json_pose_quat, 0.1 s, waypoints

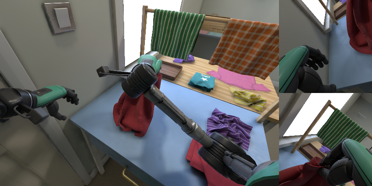R 536 -207 1025, 48 -30 -82, 69 -45 57, 0, tips 16 36 123, 21 48 125, 4 46 125, -12 47 122, -27 49 109. L 520 88 936, 21 -15 -97, -77 59 -25, 50, tips 15 -14 125, 21 -79 126, 4 -79 125, -13 -80 122, -28 -82 109. Base. Head -20 32. Camera 151 -31 1280, 71 -29 -64, -34 -94 5
{"right": {"position": [0.536, -0.207, 1.025], "rotation": [0.258, 0.838, 0.459, 0.146], "gripper": 0.000, "thumb": [0.016, 0.036, 0.123], "index": [0.021, 0.048, 0.125], "middle": [0.004, 0.046, 0.125], "ring": [-0.012, 0.047, 0.122], "little": [-0.027, 0.049, 0.109]}, "left": {"position": [0.520, 0.088, 0.936], "rotation": [0.060, -0.440, 0.889, -0.112], "gripper": 0.050, "thumb": [0.015, -0.014, 0.125], "index": [0.021, -0.079, 0.126], "middle": [0.004, -0.079, 0.125], "ring": [-0.013, -0.080, 0.122], "little": [-0.028, -0.082, 0.109]}, "base": [0.000, 0.000, 0.000], "head": [-0.351, 0.551]}

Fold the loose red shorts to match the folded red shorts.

{"right": {"position": [0.557, -0.220, 1.002], "rotation": [0.264, 0.835, 0.459, 0.149], "gripper": 0.001, "thumb": [0.020, 0.073, 0.103], "index": [0.018, 0.025, 0.113], "middle": [0.005, 0.035, 0.119], "ring": [-0.012, 0.048, 0.122]}, "left": {"position": [0.519, 0.088, 0.936], "gripper": 0.049, "index": [0.021, -0.080, 0.126], "ring": [-0.013, -0.080, 0.121], "little": [-0.027, -0.082, 0.109]}, "base": [-0.001, 0.000, 0.000], "head": [-0.339, 0.562]}
